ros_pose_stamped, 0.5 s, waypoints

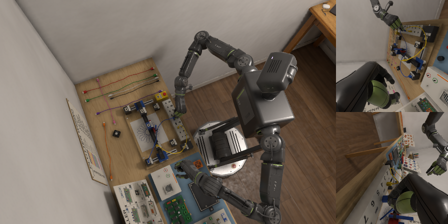R 431 -102 77, 56 32 -77, -36 93 12, 0, tips 13 45 123, 16 56 127, 6 45 63, -10 43 56, -22 41 51. L 496 250 246, 67 0 -75, 0 100 0, 12, tips 15 -28 125, 15 -66 126, 7 -43 74, -10 -40 66, -21 -39 60. Base. Camera 610 400 1424, -10 -37 -92, -98 18 3
right_pose: {position: {x: 0.4306, y: -0.1017, z: 0.0773}, orientation: {x: -0.151, y: 0.927, z: 0.119, w: 0.321}}
right_gripper: {position: 0.0000}
right_thumb: {thumb_x: 0.0129, thumb_y: 0.0451, thumb_z: 0.1229}
right_index: {index_x: 0.0163, index_y: 0.0558, index_z: 0.1268}
right_middle: {middle_x: 0.0064, middle_y: 0.0449, middle_z: 0.0630}
right_ring: {ring_x: -0.0102, ring_y: 0.0428, ring_z: 0.0564}
right_little: {little_x: -0.0221, little_y: 0.0414, little_z: 0.0514}
left_pose: {position: {x: 0.4963, y: 0.2496, z: 0.2456}, orientation: {x: -0.003, y: 0.934, z: 0.000, w: 0.357}}
left_gripper: {position: 0.0117}
left_thumb: {thumb_x: 0.0151, thumb_y: -0.0277, thumb_z: 0.1246}
left_index: {index_x: 0.0154, index_y: -0.0658, index_z: 0.1257}
left_middle: {middle_x: 0.0067, middle_y: -0.0431, middle_z: 0.0737}
left_ring: {ring_x: -0.0098, ring_y: -0.0402, ring_z: 0.0658}
left_little: {little_x: -0.0211, little_y: -0.0394, little_z: 0.0598}
base: {forward: 0.0000, left: 0.0000, turn_left: 0.000}

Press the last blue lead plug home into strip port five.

right_pose: {position: {x: 0.4326, y: -0.1080, z: 0.0677}, orientation: {x: -0.074, y: 0.937, z: 0.130, w: 0.314}}
right_thumb: {thumb_x: 0.0159, thumb_y: 0.0526, thumb_z: 0.1204}
right_index: {index_x: 0.0183, index_y: 0.0393, index_z: 0.1213}
right_middle: {middle_x: 0.0064, middle_y: 0.0448, middle_z: 0.0628}
right_ring: {ring_x: -0.0107, ring_y: 0.0434, ring_z: 0.0559}
right_little: {little_x: -0.0213, little_y: 0.0414, little_z: 0.0520}
left_pose: {position: {x: 0.4963, y: 0.2497, z: 0.2456}, orientation: {x: -0.002, y: 0.934, z: 0.001, w: 0.357}}
left_thumb: {thumb_x: 0.0149, thumb_y: -0.0274, thumb_z: 0.1246}
left_index: {index_x: 0.0153, index_y: -0.0655, index_z: 0.1257}
left_middle: {middle_x: 0.0058, middle_y: -0.0434, middle_z: 0.0732}
left_ring: {ring_x: -0.0099, ring_y: -0.0409, ring_z: 0.0651}
left_little: {little_x: -0.0216, little_y: -0.0394, little_z: 0.0590}
base: {forward: 0.0002, left: -0.0001, turn_left: 0.000}
